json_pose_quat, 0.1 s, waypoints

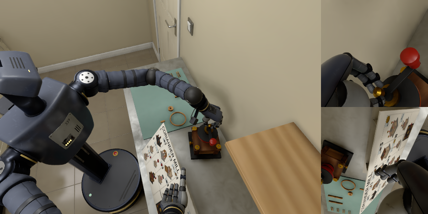R 624 8 374, -24 94 -24, 1 -25 -97, 96, tips 15 -12 123, 21 106 124, 4 106 125, -13 107 122, -28 104 102. L 655 330 245, -4 4 -100, -98 -18 3, 11, tips 15 -32 124, 24 -58 125, 6 -57 125, -10 -43 57, -22 -42 52. Base. Camera 660 -136 1019, -29 50 -82, 91 41 -7
{"right": {"position": [0.624, 0.008, 0.374], "rotation": [0.609, -0.783, -0.078, 0.095], "gripper": 0.096, "thumb": [0.015, -0.012, 0.123], "index": [0.021, 0.106, 0.124], "middle": [0.004, 0.106, 0.125], "ring": [-0.013, 0.107, 0.122], "little": [-0.028, 0.104, 0.102]}, "left": {"position": [0.655, 0.330, 0.245], "rotation": [0.004, -0.769, 0.638, 0.027], "gripper": 0.011, "thumb": [0.015, -0.032, 0.124], "index": [0.024, -0.058, 0.125], "middle": [0.006, -0.057, 0.125], "ring": [-0.010, -0.043, 0.057], "little": [-0.022, -0.042, 0.052]}, "base": [0.000, 0.000, 0.000]}

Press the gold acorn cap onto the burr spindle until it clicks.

{"right": {"position": [0.623, 0.008, 0.374], "rotation": [0.608, -0.784, -0.082, 0.097]}, "left": {"position": [0.654, 0.330, 0.237], "rotation": [0.004, -0.769, 0.639, 0.024], "gripper": 0.000, "thumb": [0.015, -0.039, 0.122], "index": [0.023, -0.056, 0.124], "middle": [0.006, -0.051, 0.122], "ring": [-0.010, -0.043, 0.056], "little": [-0.021, -0.041, 0.052]}}
